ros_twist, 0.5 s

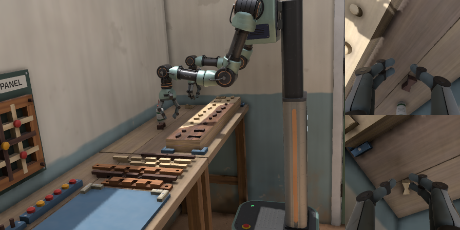R 527 -314 86, -1 0 -100, 40 92 0, 27, tips 0 -22 146, 12 21 146, -12 22 147. L 500 216 91, 0 -1 -100, 84 55 -1, 32, tips 0 25 145, 12 -24 146, -12 -24 146. Base. Camera -196 1896 534, 36 -90 -23, -93 -35 -9

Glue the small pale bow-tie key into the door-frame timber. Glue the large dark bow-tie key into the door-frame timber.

right_twist: {linear: {x: 0.100, y: -0.021, z: -0.026}, angular: {x: 0.00, y: 0.00, z: 0.00}}
right_gripper: {position: 0.027}
right_thumb: {thumb_x: 0.000, thumb_y: 0.000, thumb_z: 0.000}
right_index: {index_x: 0.000, index_y: 0.000, index_z: 0.000}
right_middle: {middle_x: 0.000, middle_y: 0.000, middle_z: 0.000}
left_twist: {linear: {x: 0.154, y: -0.134, z: -0.033}, angular: {x: 0.02, y: 0.00, z: -0.69}}
left_gripper: {position: 0.032}
left_thumb: {thumb_x: 0.000, thumb_y: 0.000, thumb_z: 0.000}
left_index: {index_x: 0.000, index_y: 0.000, index_z: 0.000}
left_middle: {middle_x: 0.000, middle_y: 0.000, middle_z: 0.000}
cmd_vel: {linear: {x: 0.000, y: 0.000}, angular: {z: 0.000}}
